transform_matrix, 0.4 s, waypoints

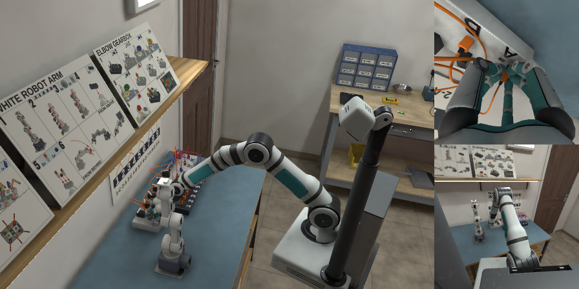R 753 212 71, 49 17 -86, -6 99 16, 16, tips 0 -17 144, 12 -4 142, 8 11 142, -7 17 144, -15 -9 143. Base. Camera -153 1164 1289, 44 -72 -53, -84 -55 5
matrix: -0.871 -0.063 0.487 0.753 0.023 0.985 0.169 0.212 -0.490 0.158 -0.857 0.071; gripper: 0.016; thumb: 0.000 -0.017 0.144; index: 0.012 -0.004 0.142; middle: 0.008 0.011 0.142; ring: -0.007 0.017 0.144; little: -0.015 -0.009 0.143
base: 0.000 0.000 0.000

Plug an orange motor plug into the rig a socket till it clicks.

matrix: -0.871 -0.062 0.487 0.754 0.024 0.985 0.169 0.196 -0.491 0.159 -0.857 0.072; gripper: 0.000; thumb: 0.000 -0.013 0.143; index: 0.009 -0.003 0.141; middle: 0.007 0.008 0.142; ring: -0.006 0.008 0.141; little: -0.008 -0.003 0.141
